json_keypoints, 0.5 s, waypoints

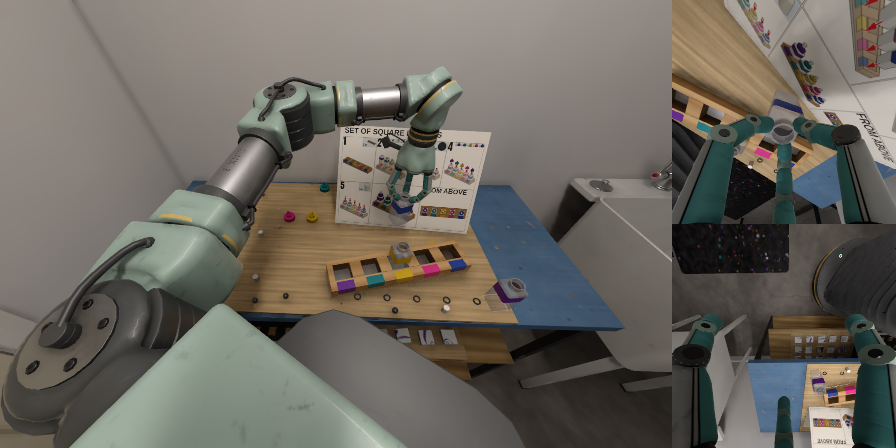R 335 -420 278, 0 0 -100, 0 100 0, 142, tips 0 -82 147, 71 41 147, -71 41 147. L 582 133 174, 0 0 -100, 96 26 0, 25, tips 0 20 146, 19 -11 146, -18 -9 146. Base. Head 32 47. Camera 93 41 558, 57 37 -73, 54 -84 0
{"right": {"points": [334.8, -420.6, 398.0, 334.5, -501.4, 277.9, 334.8, -339.3, 278.2], "thumb": [0.0, -81.8, 146.7], "index": [70.7, 40.8, 146.7], "middle": [-70.7, 40.8, 146.7]}, "left": {"points": [582.1, 133.2, 293.7, 604.1, 139.3, 173.8, 560.7, 127.5, 173.7], "thumb": [0.0, 20.0, 146.4], "index": [18.6, -10.5, 146.0], "middle": [-17.6, -9.4, 146.3]}, "base": [0.0, 0.0, 0.000], "head": [0.565, 0.820]}

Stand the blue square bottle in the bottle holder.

{"right": {"points": [336.0, -415.2, 399.6, 335.6, -496.3, 279.7, 335.9, -334.2, 279.6]}, "left": {"points": [582.8, 138.5, 292.5, 597.1, 142.2, 172.5, 568.7, 134.5, 172.5], "thumb": [0.0, 13.5, 144.0], "index": [10.4, -6.5, 142.8], "middle": [-8.4, -3.5, 142.2]}, "base": [-5.8, -15.9, -0.049]}
